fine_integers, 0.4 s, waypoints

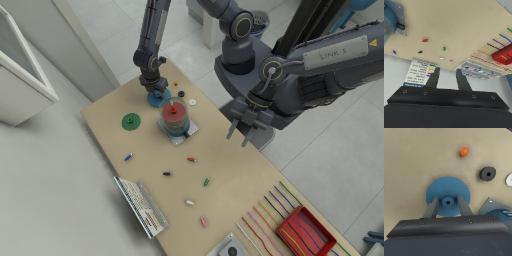R 462 -253 26, 0 0 -100, -48 88 0, 46. L 401 165 207, 60 23 -77, -36 93 0, 41. Base. Camera 619 238 746, -22 -33 -92, -79 62 -3
46246,-25263,2613,-7727,30435,15,4609,40073,16505,20682,-4531,24127,1620,4052,0,0,0

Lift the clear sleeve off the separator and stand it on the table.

46509,-22977,14406,-7728,30435,12,2209,40083,16497,20684,-4534,24127,1614,4052,5,-1,0
